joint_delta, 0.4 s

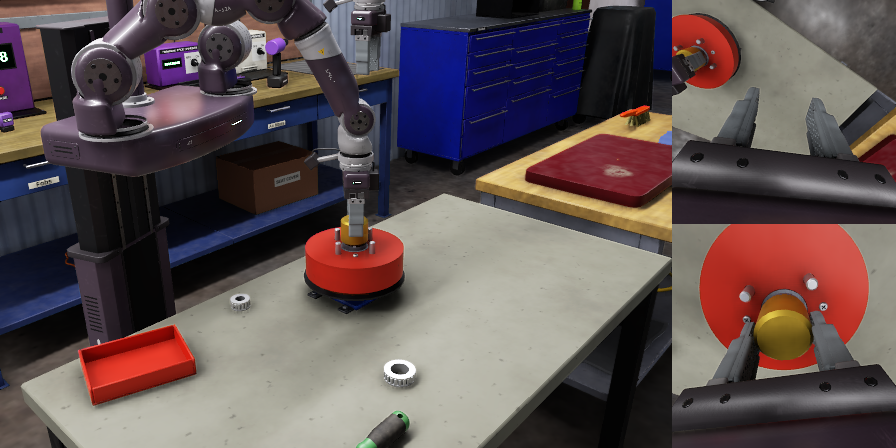R joints -33 50 20 81 0 28 7, 433 50 154, -1 0 -100, -42 91 0, 56. L joints 19 3 12 111 0 55 -19, 366 295 430, 0 0 -100, 0 100 0, 52. Torso joints 906. Base. Camera 869 -1058 668, -36 84 -40, 92 39 -1

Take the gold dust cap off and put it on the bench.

R514451446575500530487490 L427507554509500431573500 B500500500
